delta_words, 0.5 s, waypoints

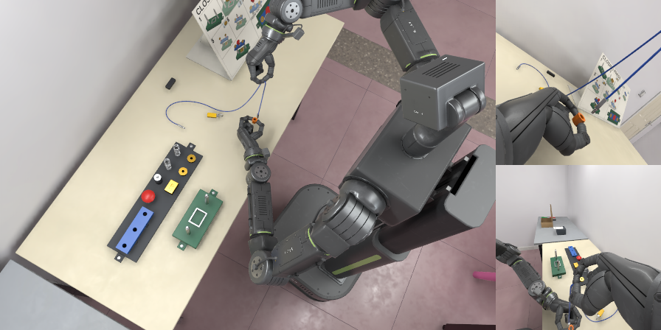R 119 986 609, 22 82 -53, -92 0 -39, 0, tips 16 34 91, 20 43 92, 5 38 53, -9 36 47, -18 35 42. L 121 1222 616, 45 9 89, 89 0 -45, 5, tips 15 -27 90, 15 -50 91, 6 -38 53, -9 -36 47, -18 -35 43. Base. Camera 1292, 7 94 35, 100 -8 0

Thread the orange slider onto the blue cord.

R down 5t499509494i497494496m500500500r500499500l500500500 L right 6 near 4 close 5t501493497i501507497m500500500r500500500l500500500
